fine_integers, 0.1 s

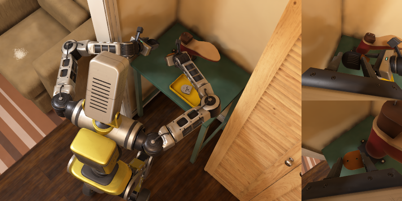R 596 -75 883, 46 46 -76, 71 -70 0, 56. L 560 26 998, 78 -23 -59, -28 -96 0, 56. Base. Camera -377 -416 2399, 41 19 -89, 42 -91 -1
59601,-7511,88301,-25098,-10438,-9311,5613,55980,2620,99817,26640,-3741,13544,5610,0,0,0

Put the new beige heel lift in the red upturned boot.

59999,-9629,92357,-26803,-7787,-9600,4614,55970,2627,99832,26643,-3738,13545,4611,-1,0,3
